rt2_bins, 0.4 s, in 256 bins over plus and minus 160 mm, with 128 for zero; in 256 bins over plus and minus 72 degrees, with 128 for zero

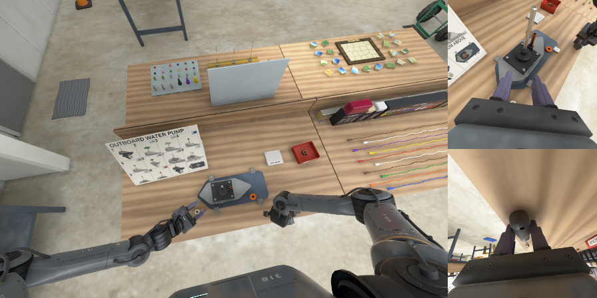R 141 -362 21, -2 -54 -84, 100 -3 0, 33. L 255 94 168, 37 -67 -64, -87 -49 0, 42. Base. Head -12 69. Camera 215 -11 966, 36 -7 -93, -20 -98 0

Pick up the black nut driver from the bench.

0 128 128 144 128 128 128 255 128 128 128 128 128 128 142 128 128 128 128 128
